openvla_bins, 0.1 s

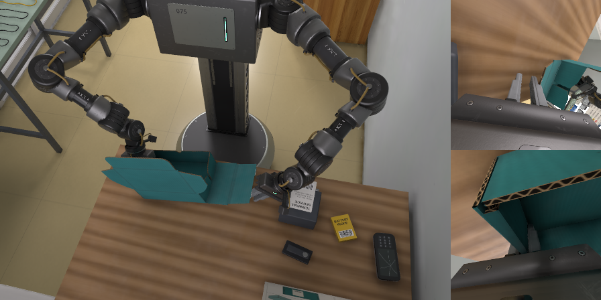R -287 114 1368, 15 88 45, 93 2 -36, 9. L 94 153 1260, -59 37 72, -79 -44 -42, 18. Base. Camera 1239, -5 -52 -85

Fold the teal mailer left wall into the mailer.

129 128 128 130 121 133 17 122 125 125 128 124 130 103 128 128 128
